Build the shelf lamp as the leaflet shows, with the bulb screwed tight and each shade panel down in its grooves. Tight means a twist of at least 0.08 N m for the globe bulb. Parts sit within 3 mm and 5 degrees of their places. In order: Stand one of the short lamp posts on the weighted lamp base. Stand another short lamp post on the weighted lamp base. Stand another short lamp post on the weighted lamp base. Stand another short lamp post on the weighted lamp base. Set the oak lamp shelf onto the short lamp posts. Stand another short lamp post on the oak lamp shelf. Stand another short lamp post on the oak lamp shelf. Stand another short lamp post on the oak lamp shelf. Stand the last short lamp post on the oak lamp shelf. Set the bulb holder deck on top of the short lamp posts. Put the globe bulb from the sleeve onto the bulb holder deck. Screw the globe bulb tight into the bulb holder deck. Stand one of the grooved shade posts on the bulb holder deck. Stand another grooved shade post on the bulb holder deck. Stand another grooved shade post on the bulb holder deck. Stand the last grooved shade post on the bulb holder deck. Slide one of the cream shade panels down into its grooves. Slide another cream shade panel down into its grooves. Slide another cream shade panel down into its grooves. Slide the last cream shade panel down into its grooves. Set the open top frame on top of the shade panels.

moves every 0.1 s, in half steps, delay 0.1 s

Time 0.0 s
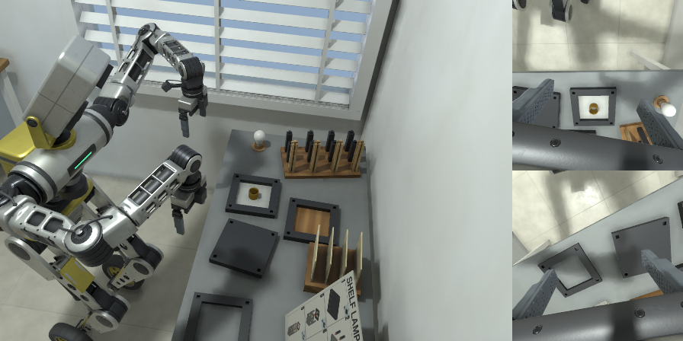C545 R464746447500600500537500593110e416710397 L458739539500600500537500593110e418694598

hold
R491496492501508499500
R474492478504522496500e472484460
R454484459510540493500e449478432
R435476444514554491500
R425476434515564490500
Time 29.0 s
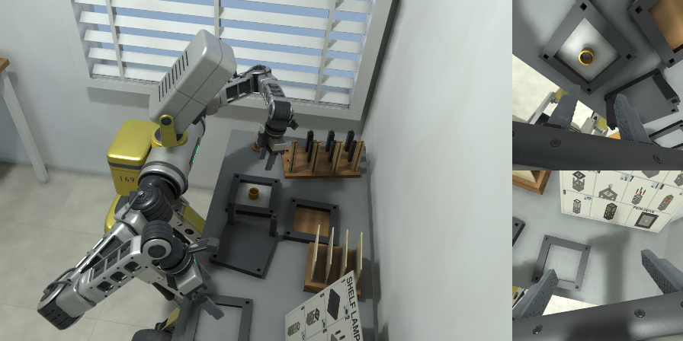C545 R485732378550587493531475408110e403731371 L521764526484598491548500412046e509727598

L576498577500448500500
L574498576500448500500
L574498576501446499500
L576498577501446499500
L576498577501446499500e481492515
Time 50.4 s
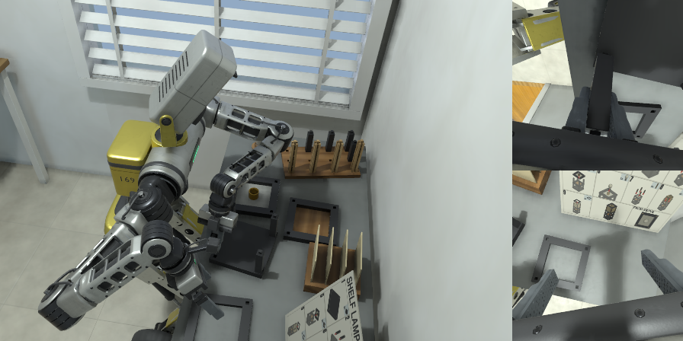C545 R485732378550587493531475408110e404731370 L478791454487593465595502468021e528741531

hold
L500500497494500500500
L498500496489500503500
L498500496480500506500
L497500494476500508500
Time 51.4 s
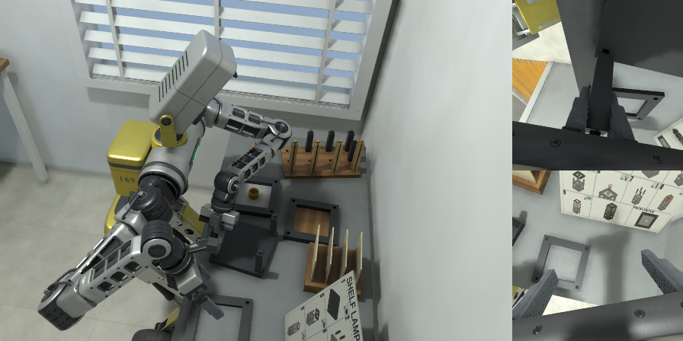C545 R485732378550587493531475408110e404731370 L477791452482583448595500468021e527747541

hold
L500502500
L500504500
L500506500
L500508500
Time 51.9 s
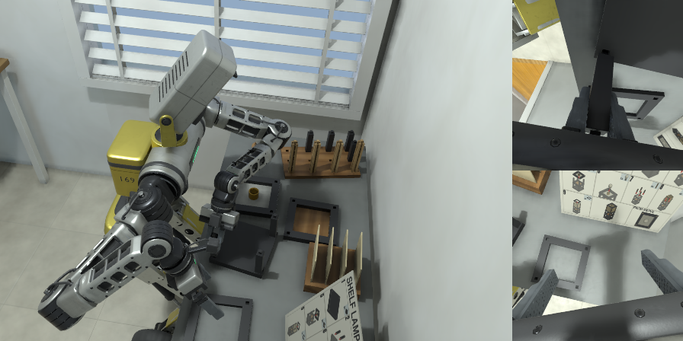C545 R485732378550587493531475408110e404731370 L477791452482583448595500468021e527747541

L500510500
L500512500
L500510500
L500510500
L500510500
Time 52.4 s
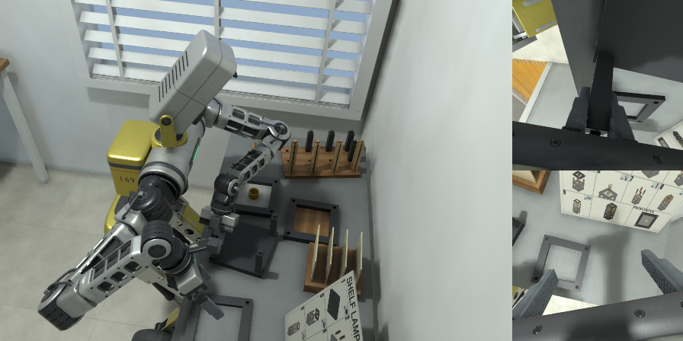C545 R485732378550587493531475408110e404731370 L477794452482583447595500468021e526749542

L500508500
hold
hold
L500500500
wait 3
L500500500500500500525
hold
hold
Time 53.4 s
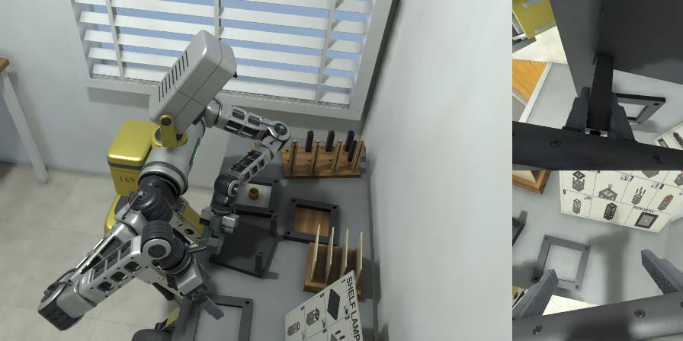C545 R485732378550587493531475408110e404731370 L477795452482583448595500468046e526749542

hold
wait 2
L500478500
L500452500
L504426501501500499500
L514416508504500498505
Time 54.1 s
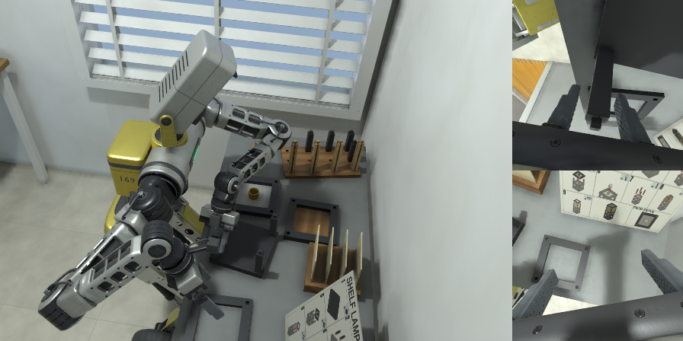C545 R485732378550587493531475408110e404731370 L477788452482583448595500468046e528744541

L538428527514498497500
L566450546524496495500
L585474559529494492500
L592492565534494491503
L595500568534494491500
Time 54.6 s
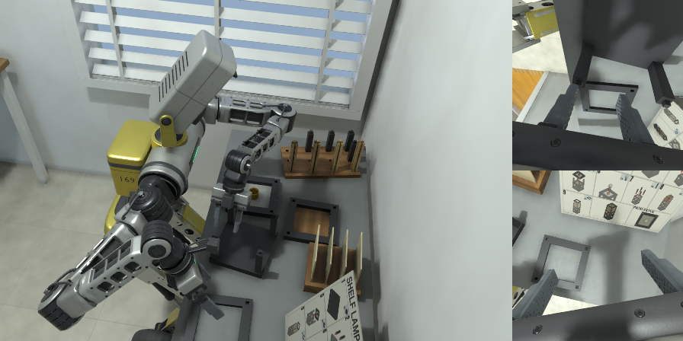C545 R485732378550587493531475408110e404731370 L492774463488592463596501471054e531729549

L595502568534494491500
L595504568534494491500
L595510568534494491503
L592520568534494491500
L589532566534494491500
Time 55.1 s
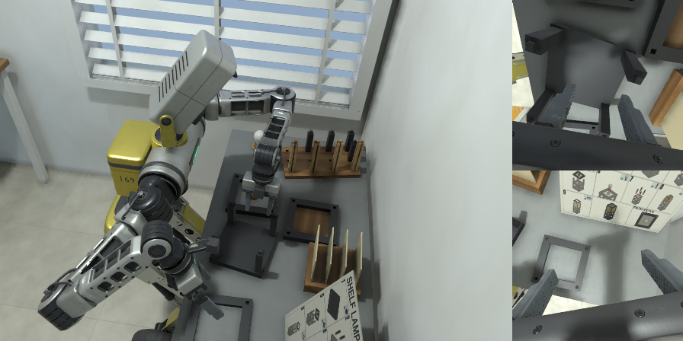C545 R485732378550587493531475408110e404731370 L514775480496599489597502476057e530723556

L584548560531496491500
L578560557528496491503e500504500
L569570552525496491500
L561574544521496492500
L546566533517496494500
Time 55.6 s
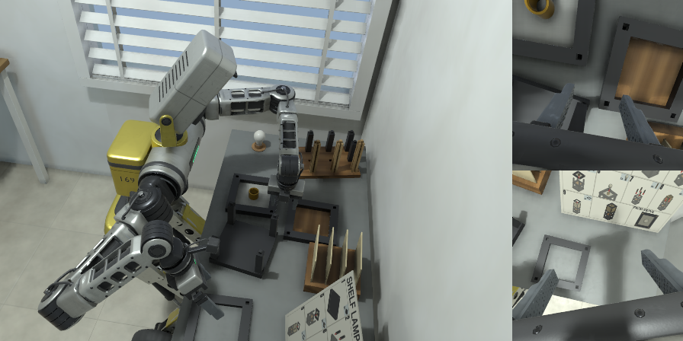C545 R485732378550587493531475408110e404731370 L537790497503598518598501481060e530725558

L532546522511498497500
L514524511506500497500
L504508504
hold
hold
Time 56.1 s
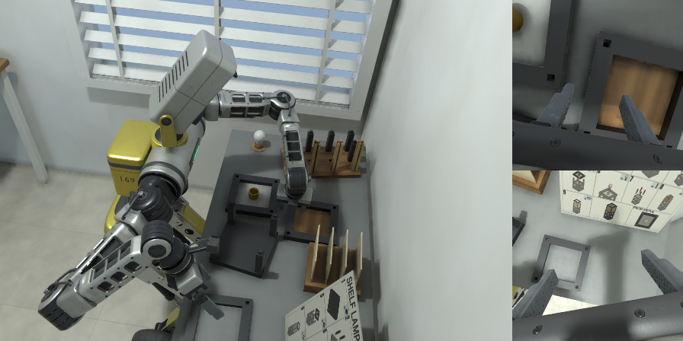C545 R485732378550587493531475408110e404731370 L543798501505597525598500482060e530728557

L500512500
L500528500
L500542500
L501546499
L500542500
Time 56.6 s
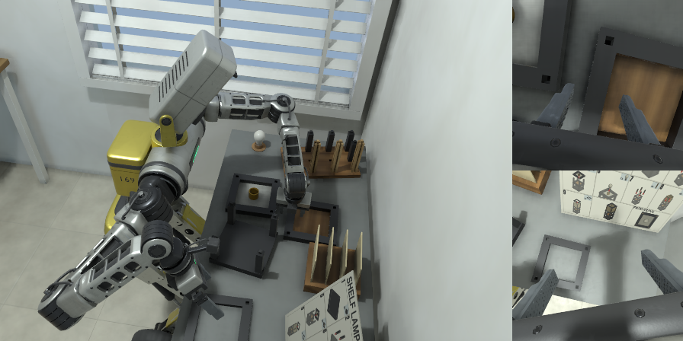C545 R485732378550587493531475408110e404731370 L543806501505597525598500482060e529732556

L500532500
L499516499500500500500
L499504499
L500500500
L500500500500500500460
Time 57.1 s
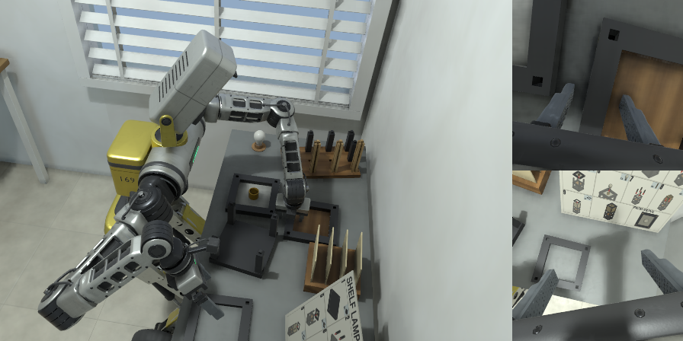C545 R485732378550587493531475408110e404731370 L543810501505597526598500482060e529735555

L500500500500500500460
L500500500500500500460
L500500500500500500490
L500500500500500500490
L500500500500500500490
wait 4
L500480500
L500458500
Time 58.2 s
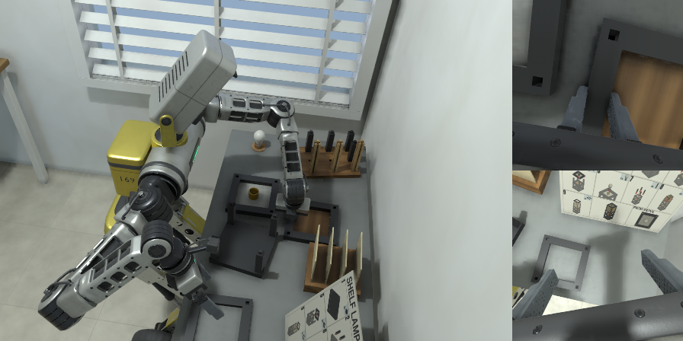C545 R485732378550587493531475408110e404731370 L543810501505597526598500482027e529735555

L503430500e504454507
L501408499e503446511
L501396499e502446510
Re499496501 L497394497e499448507
L486398492e499448501
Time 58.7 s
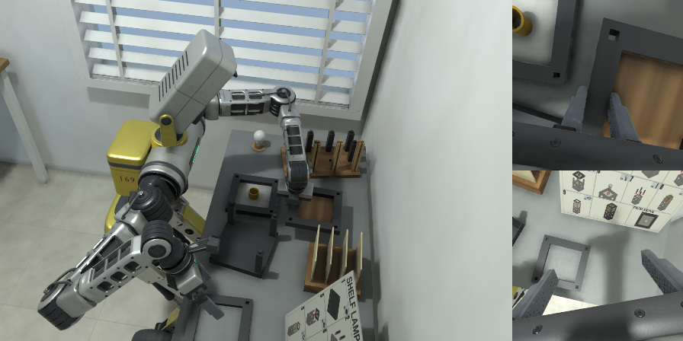C545 R485732379550587493531475408110e403731371 L543786501504597526598500482027e530722558

L471402484500502500500e498450490
L451416473500506500500e497440480
L434432465500508500500e495438468
L421454458501506499500e497458459
L412472453500506497500e499476446
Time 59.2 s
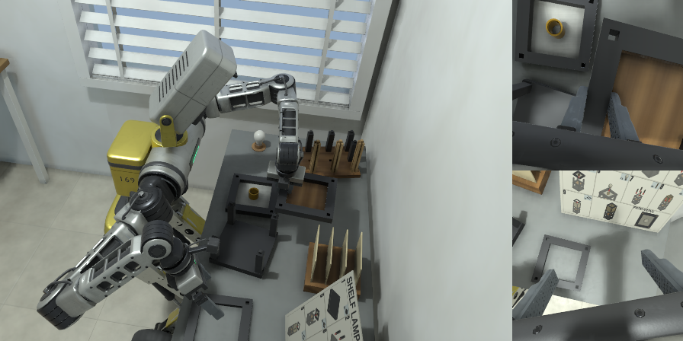C545 R485732378550587493531475408110e403730371 L531767495505597526598501478027e529710554

L408484452499508499500e497480439
L408490452499508501500
L408504452500508500500
L411516451499508499500
L421526458499508499500
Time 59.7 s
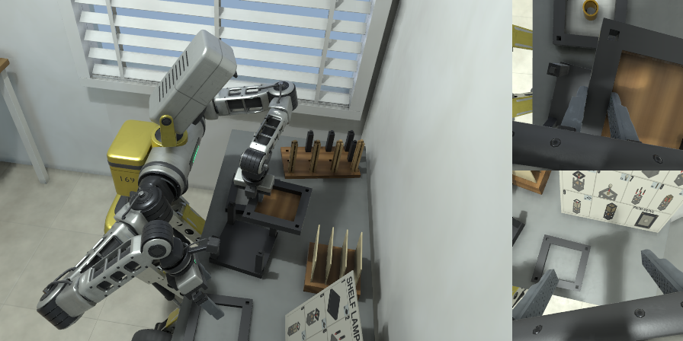C545 R485732378550587493531475408110e403730371 L504765480507596525596500471027e528706533

L438532466
L466534481500502500500
L487528493
L500514500
hold
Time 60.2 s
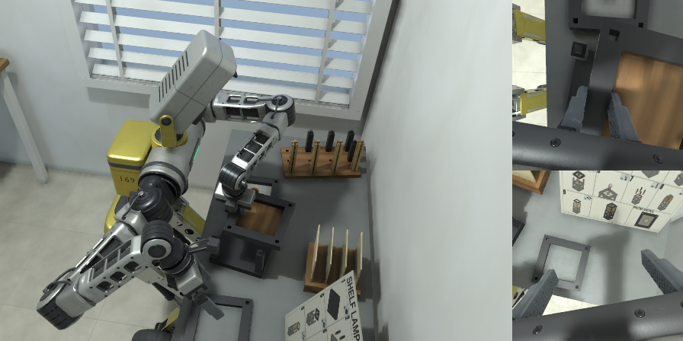C545 R485732379550587493531475408110e403730371 L496773476507597525595501469027e527710524

hold
hold
L483502498
L467506497498502496500
L455508496
L455510496
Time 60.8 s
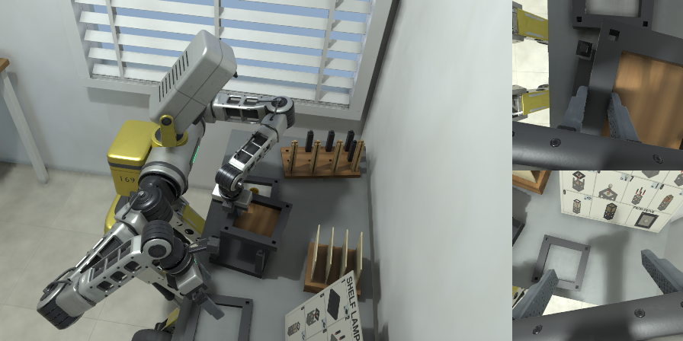C545 R485732378550587493531475408110e403730371 L493774475508597525595500468027e526710522

L463514495
L477514498
L490508499
hold
L500500500
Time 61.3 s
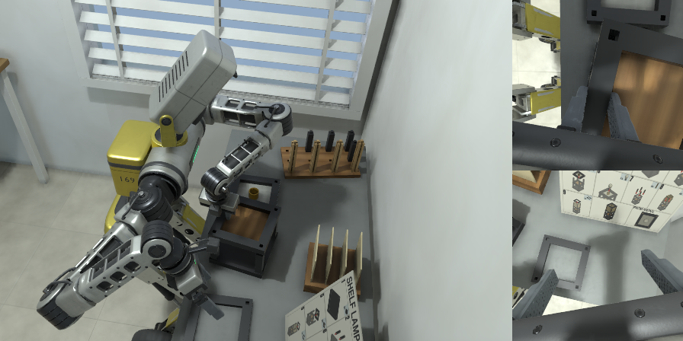C545 R485732378550587493531475408110e403730371 L485777474509597524595500468027e524712516

hold
hold
L501502499
L501506499
L500510500
L500510500
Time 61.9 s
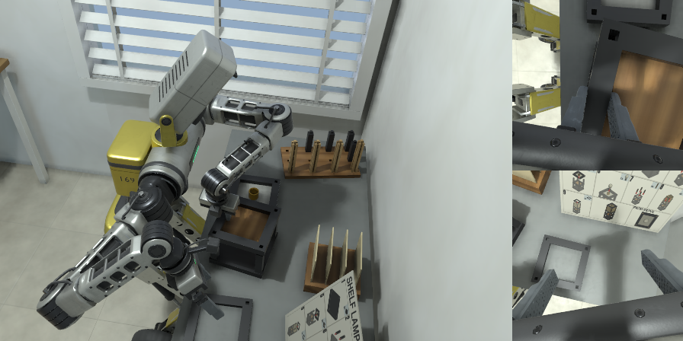C545 R485732378550587493531475408110e403730371 L485778474508597524595500468027e525712516

L500510500
L501508499
L500504500
hold
L500500500
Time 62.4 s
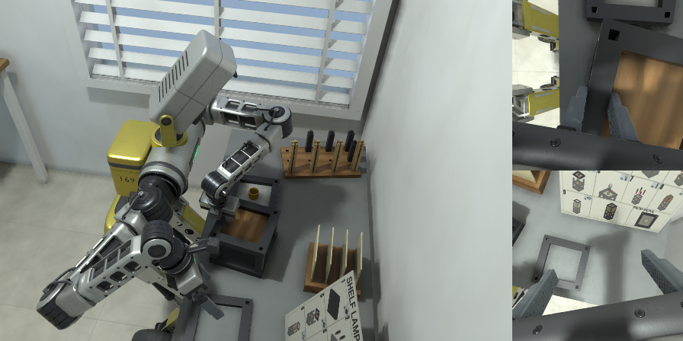C545 R485732378550587493531475408110e403730371 L485780474509597525595500468027e525713516

hold
L500502500500500500523
hold
hold
hold
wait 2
